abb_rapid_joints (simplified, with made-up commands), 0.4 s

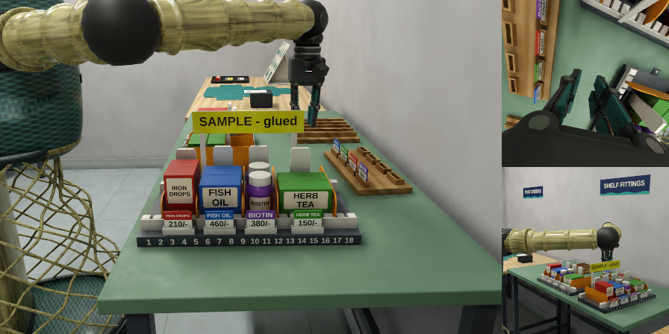R joints 102 70 80 100 -85 -91 -43, 710 -487 151, -1 1 -100, -96 29 1, 25. Torso joints 609. Base. Camera 223 -1395 384, 33 88 -33, 93 -36 -1
MoveAbsJ [101.8,69.9,80.4,100.4,-85.2,-91.3,-42.9], v10, fine, tool0;
g_MoveTo 25.4;
Set_torso [608.9];
Set_base [0.0,0.0,0.0];

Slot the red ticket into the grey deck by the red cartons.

MoveAbsJ [99.3,63.4,79.5,83.9,-85.8,-88.3,-54.2], v300, fine, tool0;
g_MoveTo 28.4;
Set_torso [607.4];
